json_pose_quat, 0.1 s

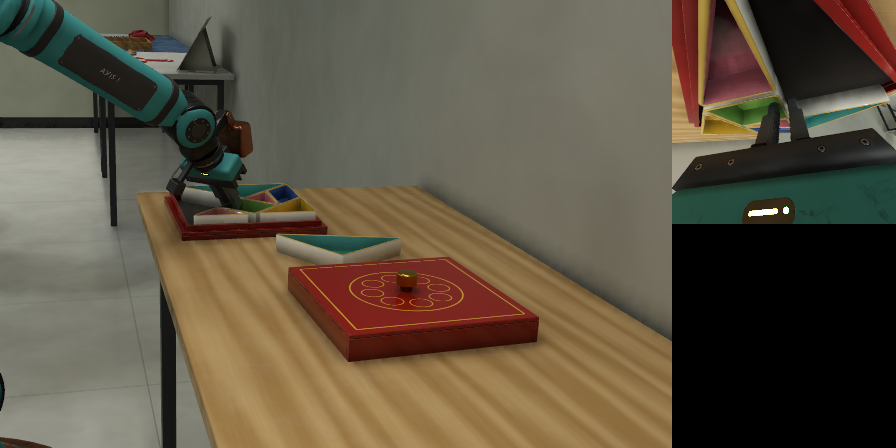R 658 -10 45, 62 10 -78, -16 99 -1, 14. Camera -533 -1137 458, 78 57 -27, 60 -80 4
{"arm": {"position": [0.658, -0.010, 0.045], "rotation": [0.330, -0.078, 0.940, 0.024], "gripper": 0.014}}

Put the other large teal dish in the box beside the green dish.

{"arm": {"position": [0.657, -0.010, 0.050], "rotation": [0.329, -0.078, 0.941, 0.025]}}
